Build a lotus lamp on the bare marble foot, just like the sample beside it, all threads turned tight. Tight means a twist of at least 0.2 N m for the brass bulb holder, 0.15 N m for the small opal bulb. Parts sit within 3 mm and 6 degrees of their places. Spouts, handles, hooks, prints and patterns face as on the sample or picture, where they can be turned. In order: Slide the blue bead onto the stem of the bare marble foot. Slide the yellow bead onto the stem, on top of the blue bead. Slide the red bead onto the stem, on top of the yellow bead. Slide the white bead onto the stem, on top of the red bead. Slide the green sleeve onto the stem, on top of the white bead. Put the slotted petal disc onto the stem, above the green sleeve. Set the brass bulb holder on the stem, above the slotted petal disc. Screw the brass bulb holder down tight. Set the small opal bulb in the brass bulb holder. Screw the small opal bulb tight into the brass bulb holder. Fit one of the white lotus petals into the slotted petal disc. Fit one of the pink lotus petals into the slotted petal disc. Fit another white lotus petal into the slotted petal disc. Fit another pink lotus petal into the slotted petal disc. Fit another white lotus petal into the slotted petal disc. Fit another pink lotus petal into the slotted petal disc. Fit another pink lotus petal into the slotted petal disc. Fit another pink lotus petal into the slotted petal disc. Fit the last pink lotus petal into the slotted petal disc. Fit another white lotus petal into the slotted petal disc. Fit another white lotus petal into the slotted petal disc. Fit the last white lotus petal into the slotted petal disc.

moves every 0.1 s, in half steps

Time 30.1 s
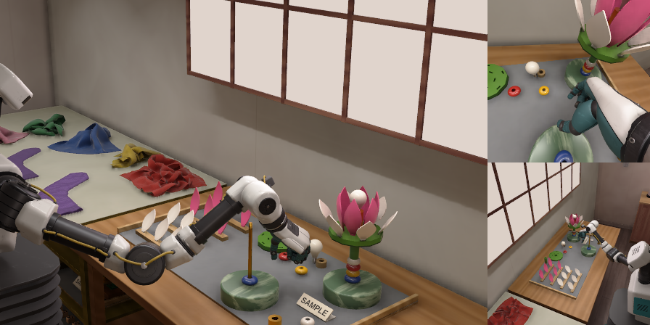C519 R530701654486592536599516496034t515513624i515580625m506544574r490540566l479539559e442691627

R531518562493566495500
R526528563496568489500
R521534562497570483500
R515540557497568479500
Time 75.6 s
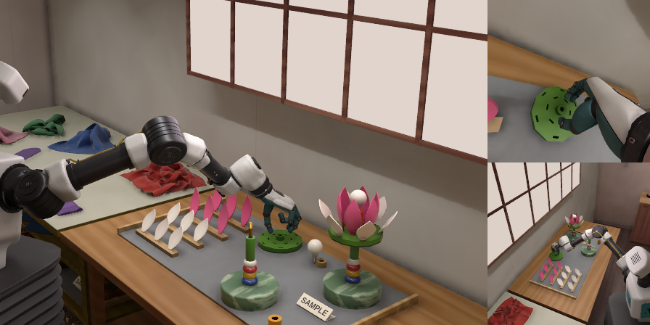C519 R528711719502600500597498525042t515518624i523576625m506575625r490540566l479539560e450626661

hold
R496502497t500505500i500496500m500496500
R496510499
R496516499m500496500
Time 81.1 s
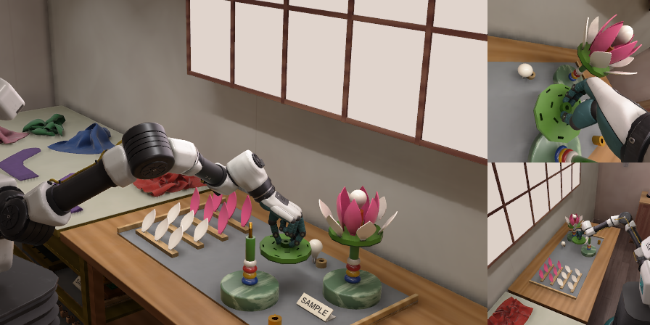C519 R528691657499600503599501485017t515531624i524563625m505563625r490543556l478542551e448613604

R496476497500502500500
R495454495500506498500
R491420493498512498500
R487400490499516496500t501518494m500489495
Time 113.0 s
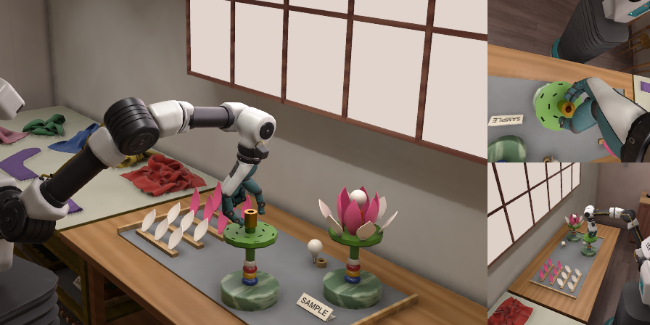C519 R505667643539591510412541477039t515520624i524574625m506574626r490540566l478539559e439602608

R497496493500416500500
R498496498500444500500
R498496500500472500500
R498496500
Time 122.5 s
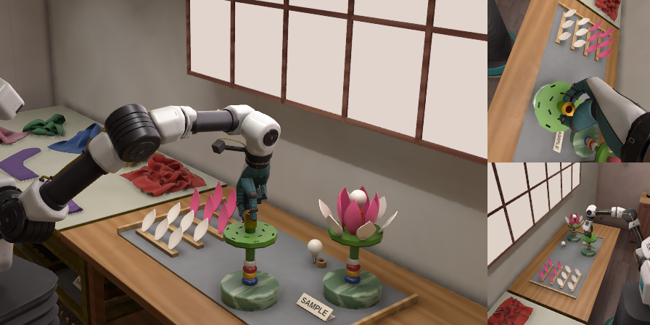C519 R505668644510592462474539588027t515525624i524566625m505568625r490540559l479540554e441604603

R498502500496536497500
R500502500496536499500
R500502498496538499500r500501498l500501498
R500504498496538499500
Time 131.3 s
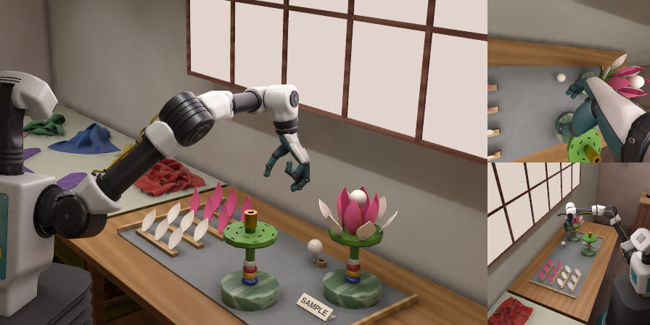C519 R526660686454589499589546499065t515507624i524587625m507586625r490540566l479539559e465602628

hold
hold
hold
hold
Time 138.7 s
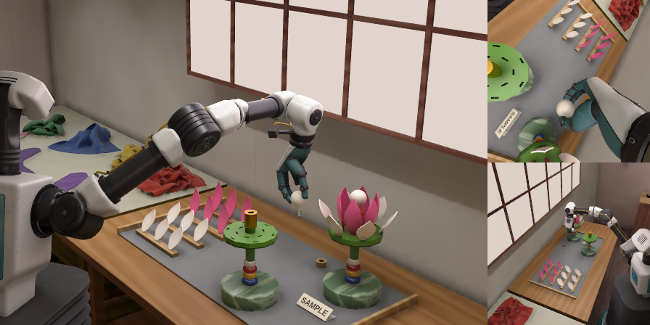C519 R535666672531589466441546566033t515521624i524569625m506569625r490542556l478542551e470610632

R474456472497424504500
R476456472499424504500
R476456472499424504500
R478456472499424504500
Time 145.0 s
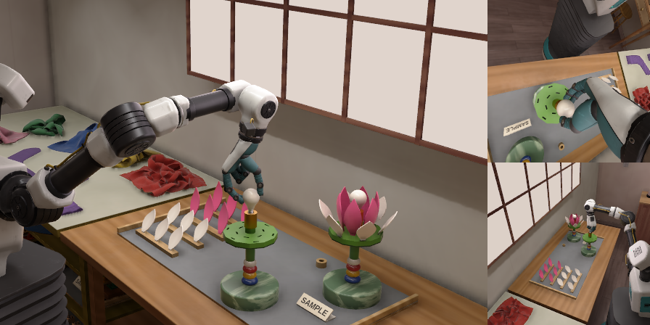C519 R504654643539591489412541524033t514522624i524569625m506570626r490543556l478542551e437605613

R503498507500620500500
R503498505502620500500
R505498505500620500500
R506498503500618500500
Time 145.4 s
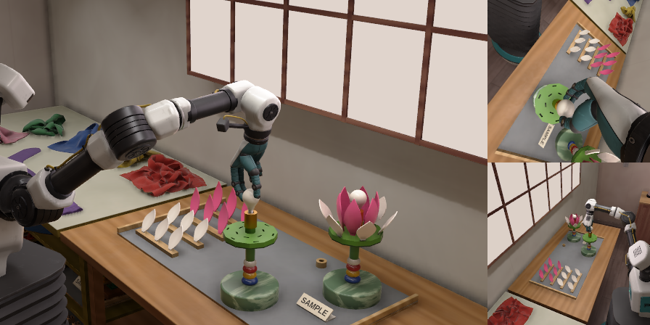C519 R505654644519591464456541580033t514522624i524569625m506570626r490543556l478542551e437606611

R506498501500616498500
R506498499500616498500
R507496497500614498500
R505496495500614500500t503513497i498493498
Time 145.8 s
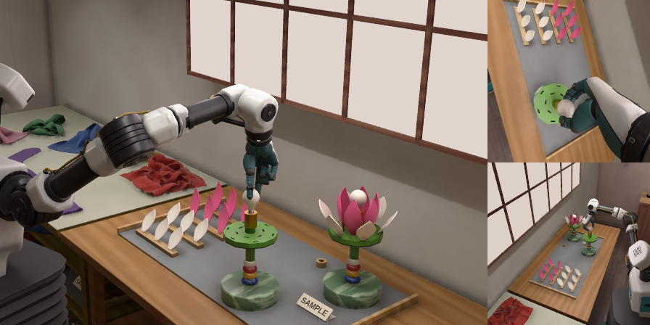C519 R505654644488591461526541587033t514522624i524569625m506569626r490543556l478542551e437609605

R503498492500614500500
R503498492500614500500
R501498492500614500500
R500496490498614500500
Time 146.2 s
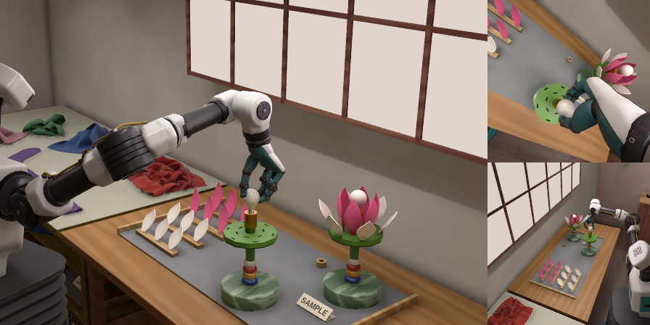C519 R506654643464591480579541545033t516522624i523570625m506569626r490543556l478542551e437614598

R498498489498616500500
R498498489498618500500
R495496491500618498500t500512498
R493496491500620500500
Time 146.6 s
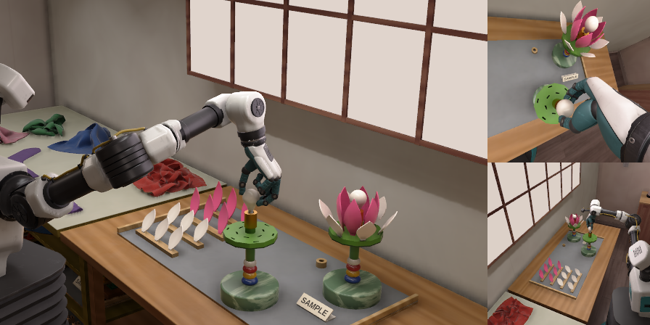C519 R506654643461591511588541476033t516522624i523570625m506569626r490543556l478542551e437616596

R491498491500620500500
R489498492500622500500
R487496494498620500500
R486496496500620500500
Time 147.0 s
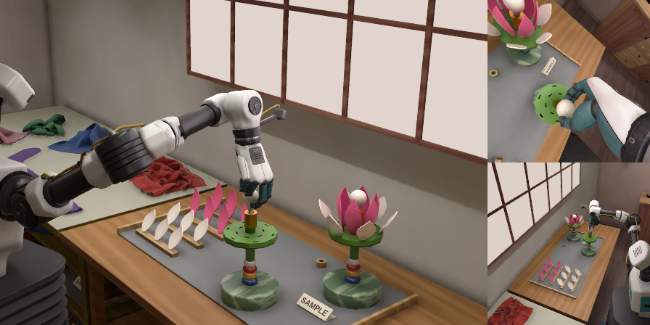C519 R505655642481591536543541419033t515521624i523569625m506569626r490543556l478542551e436613598

R486496498500620500500
R486496498500620500500
R488496500500606502500
R490496500500584502500
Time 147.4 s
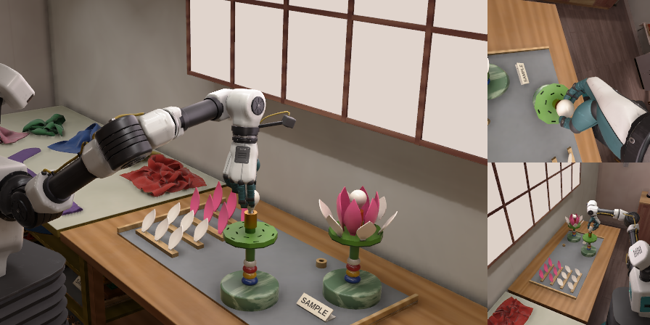C519 R505655642512591539474541413033t515521624i523569625m506569626r490543556l478542551e436608604

R494496501500554500500
hold
R496496499
R496496499500500500500
hold
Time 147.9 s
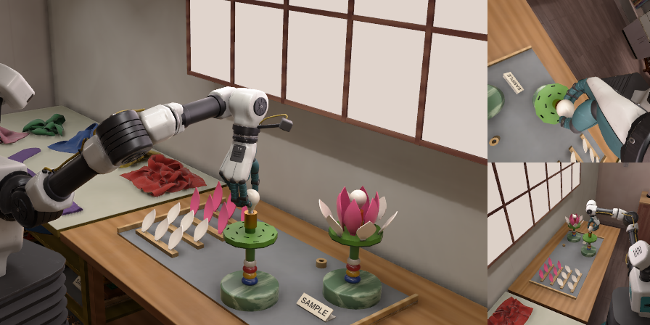C519 R505655642520591535454541421033t514521624i523569625m506569626r490543556l478542551e436607606

Rt501509498i500495499m500495498
Rt500503500i500499500m500499500
R496494499500496500500t500499500i500501500m500501500
R498494498500476500500t500497500i499504500m500503500
R500494498500452500500t500495500i500505500m500506500
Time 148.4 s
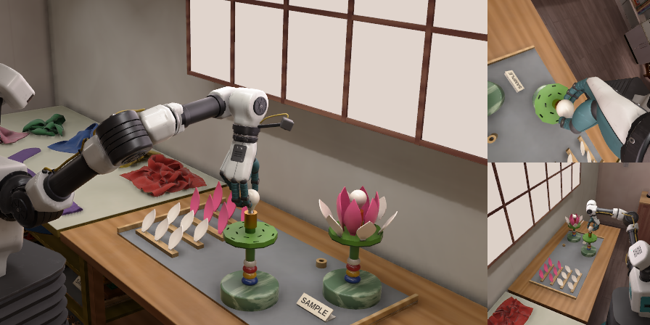C519 R505654642517591537462541417038t514519624i523572625m506571626r490543556l478542551e436607606

R504496499500422498500t500495500i500506500m500508499r500500503l500500503
R506498499500400498500t501498500i500504500m500505499r500498506l500499503
R506498499500388500500i500502500r500499504l501498506
R506498501500386500500r500498506l500499503
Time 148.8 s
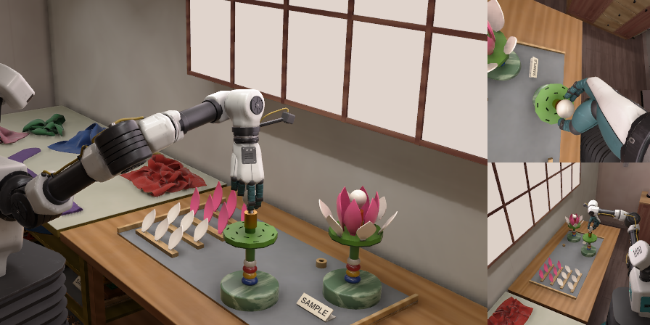C519 R505654642490591540521541411046t515516624i523577625m506577625r490542561l478540556e436611601

R505496505500386500500t500501500m500499500l500500503
R503496507500384498500r500498503l500500502
R501496508500384498500r500500502
R499498508500386498500
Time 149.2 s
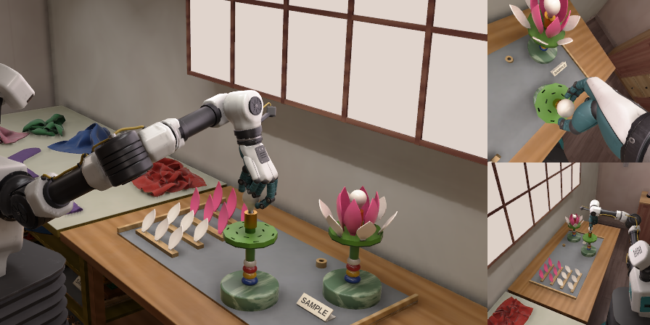C519 R506654643465591522577541452045t515517624i523577625m506577625r490540565l478540558e437615597

R499496508500386500500l500500501
R497496508500386500500
R497496508500384498500
R495496507500384498500l501499501
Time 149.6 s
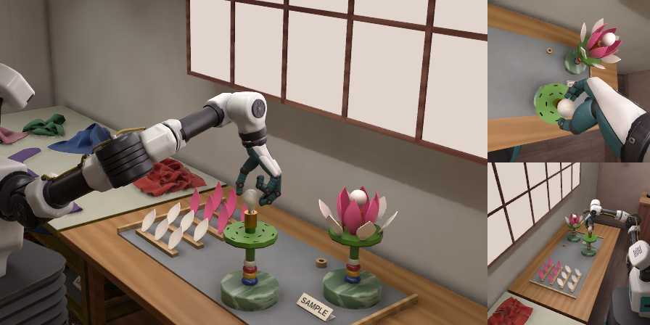C519 R506655643460591491589541519045t515517624i523577625m506577625r490541566l478540559e437616596

R493496505500386498500
R491496505500386500500
R491496505500384500500
R491496505500384500500
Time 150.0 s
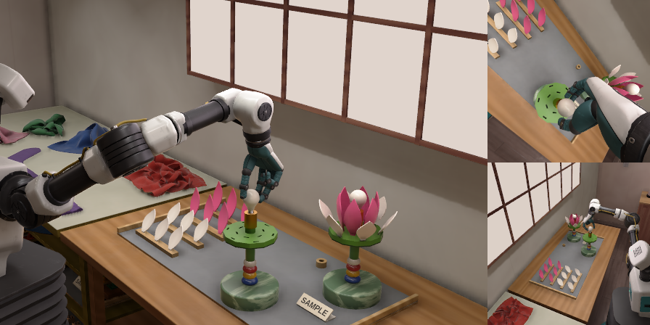C519 R505654643477591465550541576045t515517624i523577625m506577625r490541566l479539560e437612600

R489496502500384498500
R488496500502386500500
R488496498502386500500
R488496498500386500500
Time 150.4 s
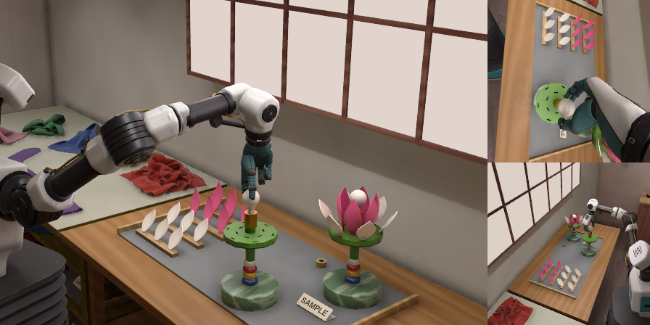C519 R505654643507591460483541590045t515517624i523577625m506577625r490541566l479539560e437608607

R488498496500386500500
R491496494500384500500
R491498493500384500500
R493496493500384500500
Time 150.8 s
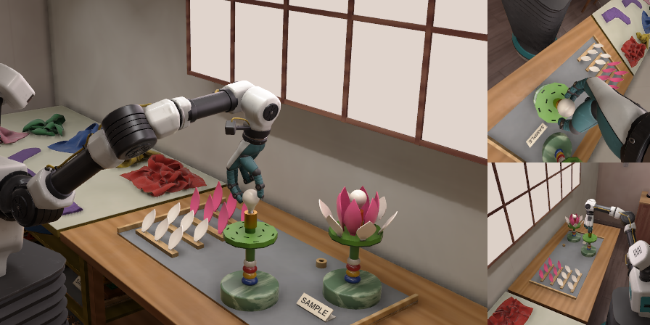C519 R505654643534591476425541552045t515517624i523577625m506577625r490541566l479539560e437606612

R493496493500384500500
R493496491500384500500
R495496491500386500500
R497498491500390500500
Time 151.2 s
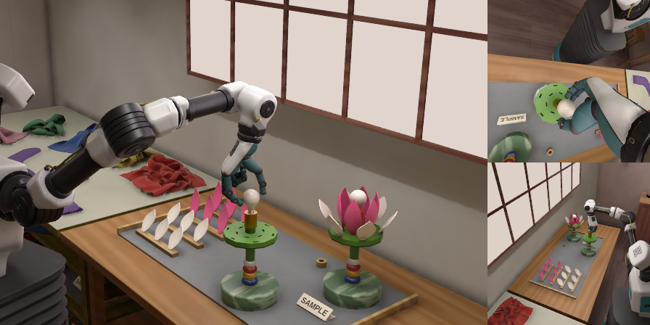C519 R505654643540591507410541484045t515517624i523577625m506577625r490541566l479539560e437605612

R499498494500410500500
R499498496500434500500
R498496498500464500500
hold
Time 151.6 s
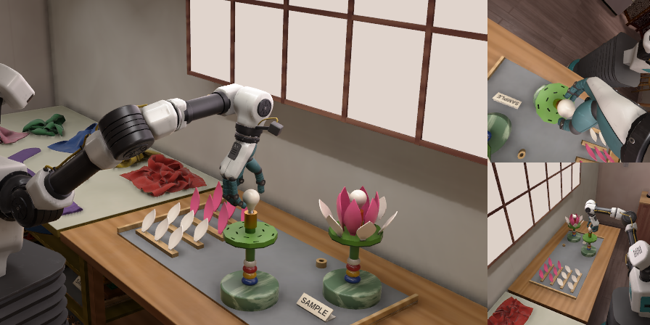C519 R505655643535591522423541451045t515517624i523577625m506577625r490541566l479539560e436605610

R496496499500498500500
R496496499
Rt500501500i500499500m500499500
Rt500505500i500495500m500495500
hold
R496498501500514500500i500495500m500495500
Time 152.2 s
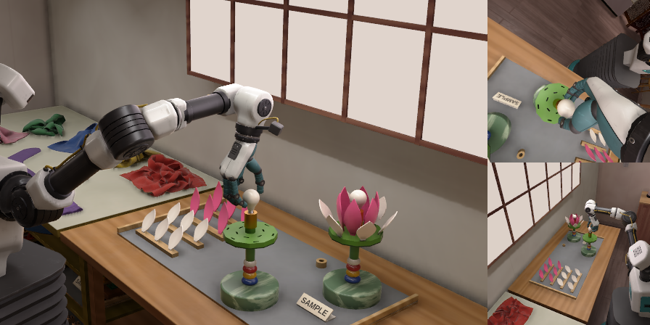C519 R505655643534591522423541451038t515520624i523573625m506573625r490541566l479539560e436605610

R495500503500534500500t500504500i500495500m500495500
R495500505500564500500i500495500m500501500
R495498507500590500500t501500500i500499500m500499500
R497498508500608500500t501505499i500498499m500497499r500500499l500500499
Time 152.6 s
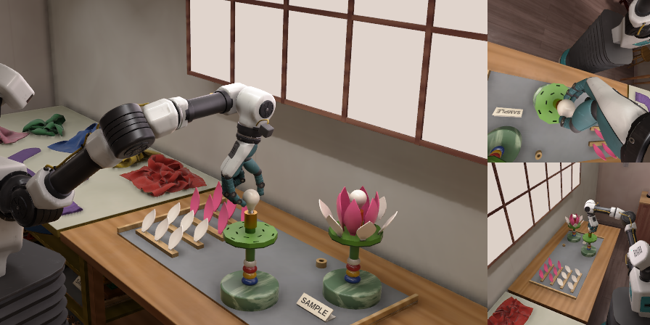C519 R505655643540591507410541483035t515521624i524571626m506572625r490541566l479539560e437605612

R497498508500614500500t501510498i499496499m500494499r500500497l500500497
R499498508500616500500t501508499m500495499
R501498506500614500500t501509499i499495499r500500497
R501498504500614500500m500495499r500500497l501501498
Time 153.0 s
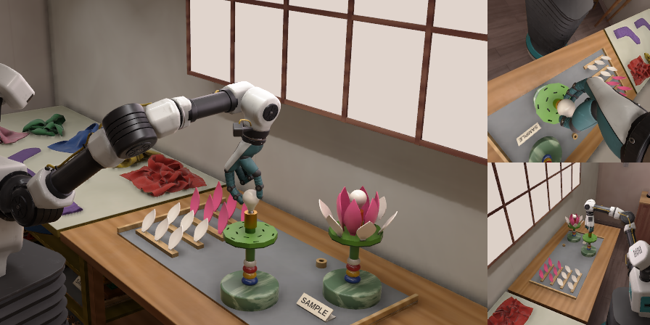C519 R505655643533591477424541550033t515523624i524571625m507571625r491541563l479539557e438606613

R501498504500614498500l501501498
R504498503500614498500t501509498i499495499r499500497l501501498
R504498501500616498500t501511498i499494499m499494498r499500497l500500498
R504498499500616500500t501512497l500500498
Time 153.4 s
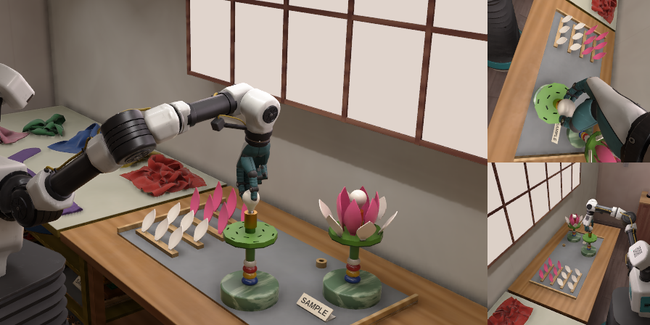C519 R505655644508591460481541589033t515523624i524570625m507571625r490541560l479540554e437608608

R504496499500614500500i499493499r500501497l500500498
R505496497500614500500m500494498l500501498
R505498497500614498500
R503498494500616498500
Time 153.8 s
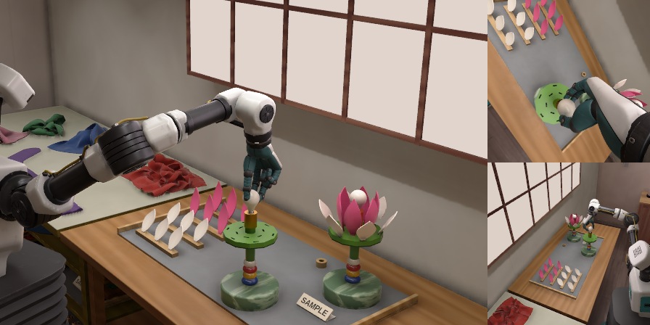C519 R505655643478591466548541577033t515523624i524570625m506571625r490541557l478541552e437612601

R501498492500616500500r500501499l500501499
R501496492500616500500
R499496492498614500500
R497496491498616500500
